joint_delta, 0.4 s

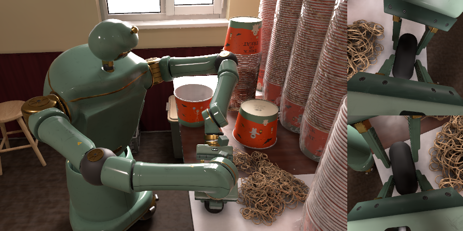R joints 110 7 -81 45 -107 110 56, 677 -14 20, -26 39 -88, 81 59 2, 56. L joints 130 30 -114 104 -110 41 17, 650 23 33, 37 -51 -77, -80 -59 0, 54. Torso joints 68. Camera 948 -479 632, -58 63 -52, 75 67 -2

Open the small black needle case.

R500499500499500499501497 L478513527471607498411490
